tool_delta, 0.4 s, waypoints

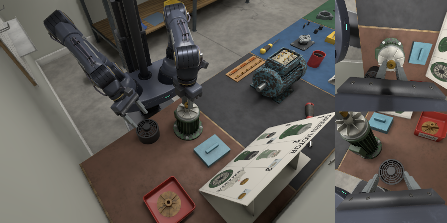R -179 680 513, 46 85 -24, -47 0 -88, 70. L 24 621 528, 0 100 0, 60 0 -80, 24. Base. Camera 795, -7 78 62, 100 9 0

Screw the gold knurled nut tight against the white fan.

R500500500500500499500 L501499500500500606490 B500500500
